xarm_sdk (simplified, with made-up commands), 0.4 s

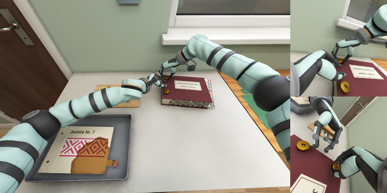R 705 -132 68, 0 0 -100, 35 94 0, 19, tips 12 22 105, 18 53 105, 3 53 105. L 640 -111 87, 11 -86 -50, -99 -12 0, 6, tips 12 -26 104, 13 -53 105, 5 -37 62. Base. Head -2 31. Camera 248 -4 455, 64 -2 -77, -3 -100 1
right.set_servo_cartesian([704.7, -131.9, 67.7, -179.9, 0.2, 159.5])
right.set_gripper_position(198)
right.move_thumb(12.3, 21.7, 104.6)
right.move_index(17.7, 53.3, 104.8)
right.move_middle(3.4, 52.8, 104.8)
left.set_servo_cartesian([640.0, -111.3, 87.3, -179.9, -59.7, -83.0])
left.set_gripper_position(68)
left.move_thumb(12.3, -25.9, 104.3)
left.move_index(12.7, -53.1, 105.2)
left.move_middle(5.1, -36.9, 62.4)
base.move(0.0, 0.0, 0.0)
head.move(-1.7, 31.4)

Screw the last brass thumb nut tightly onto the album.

right.set_servo_cartesian([701.1, -111.0, 66.9, -179.9, 0.1, 159.5])
right.set_gripper_position(32)
right.move_thumb(15.2, 44.2, 97.6)
right.move_index(17.2, 41.9, 101.0)
right.move_middle(4.1, 48.4, 103.2)
left.set_servo_cartesian([640.1, -111.0, 86.8, -179.9, -59.7, -82.9])
left.set_gripper_position(70)
left.move_thumb(12.1, -25.9, 104.2)
left.move_index(12.5, -52.8, 105.1)
left.move_middle(4.7, -36.9, 61.8)
base.move(0.2, 0.0, 0.0)
